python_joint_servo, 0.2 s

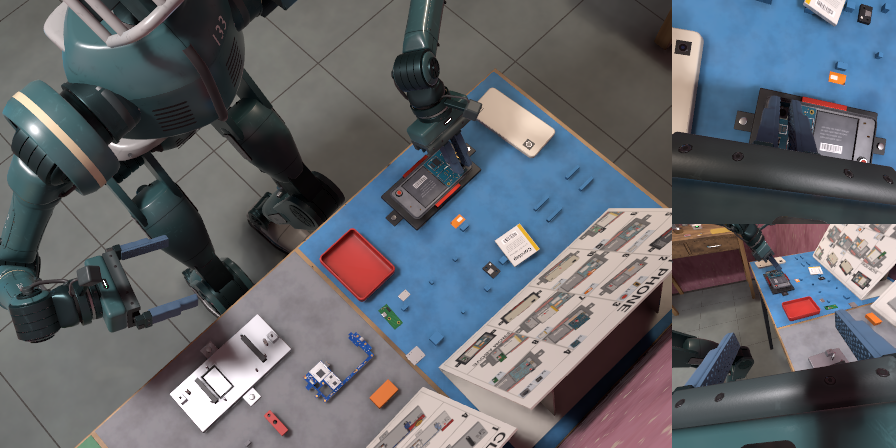R joints -13 33 43 139 -66 89 -49, 287 -232 201, 34 88 -32, 94 -30 18, 110. L joints 51 69 -66 128 -138 68 60, 454 263 40, 57 -3 -82, -6 -100 0, 11. Torso joints 330. Base. Camera 791 -321 1400, -29 24 -93, 73 68 -5
right.servo_j([-0.230, 0.567, 0.755, 2.424, -1.153, 1.559, -0.853])
right.gripper.move(0.110)
left.servo_j([0.888, 1.201, -1.156, 2.241, -2.417, 1.191, 1.047])
left.gripper.move(0.011)
torso.move(0.330)
base.move(0.000, 0.000, 0.000)

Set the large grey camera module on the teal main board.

left.servo_j([0.884, 1.200, -1.158, 2.238, -2.421, 1.188, 1.048])
left.gripper.move(0.009)
